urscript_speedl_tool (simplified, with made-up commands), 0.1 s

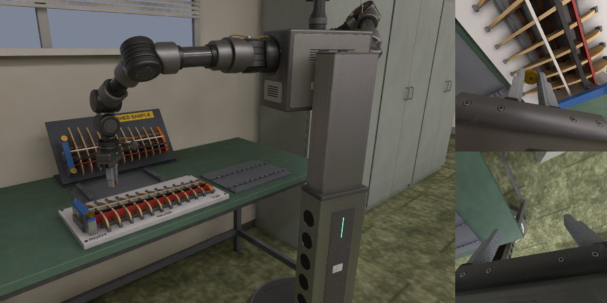R 492 255 1842, 0 100 0, 85 0 52, 110. L -402 453 1100, 1 100 0, -5 0 -100, 23. Base. Camera 1383, 0 29 96, 100 0 0

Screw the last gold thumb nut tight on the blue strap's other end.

right: speedl(in_tool([0.000, 0.000, 0.000, 0.00, 0.00, 0.00]), a=5)
right: rq_move(0)
left: speedl(in_tool([-0.179, 0.151, -0.013, -0.03, 0.02, -0.55]), a=5)
left: rq_move(255)
set_base([0.000, 0.000, 0.00])
